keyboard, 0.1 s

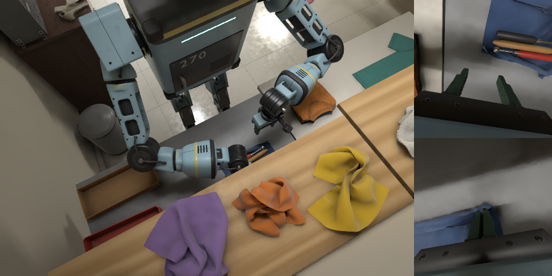R 89 1018 186, 17 92 -34, -89 -1 -46, 4. L 177 949 421, 0 100 0, -89 0 -46, 60. Base. Camera 1045, -5 93 37, 100 6 0

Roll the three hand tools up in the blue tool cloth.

L> f5 s4 x1
